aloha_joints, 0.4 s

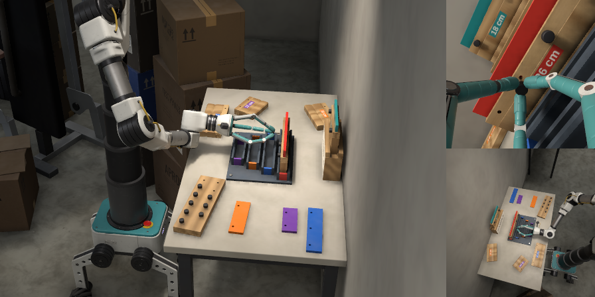R joints 29 36 -89 89 -61 -69 -60, 597 -99 94, 99 1 -10, -10 -1 -99, 10, tips 0 -9 199, 9 6 199, -13 7 199. Torso joints 522. Base. Camera 669 -2068 1381, -10 82 -57, 99 13 0
[0.503, 0.623, -1.549, 1.560, -1.065, -1.203, -1.047, 0.06, 0.000, -0.009, 0.199, 0.009, 0.006, 0.199, -0.013, 0.007, 0.199, 0.522, 0.000, 0.000, 0.000]

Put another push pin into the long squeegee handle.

[0.507, 0.622, -1.548, 1.553, -1.065, -1.195, -1.039, 0.00, 0.000, 0.003, 0.195, -0.009, -0.001, 0.191, 0.007, -0.002, 0.191, 0.522, 0.000, 0.000, 0.000]
